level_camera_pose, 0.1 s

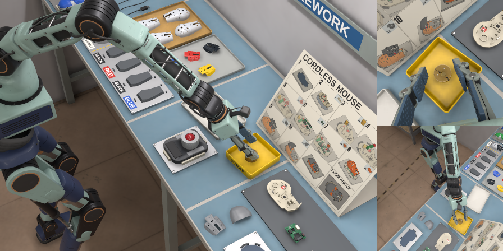R 196 1271 1023, 59 81 1, 2 -1 -100, 56. Camera 1334, 0 75 66, 100 0 0
R549818506559581501502499400056

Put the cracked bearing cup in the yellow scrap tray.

R546809506
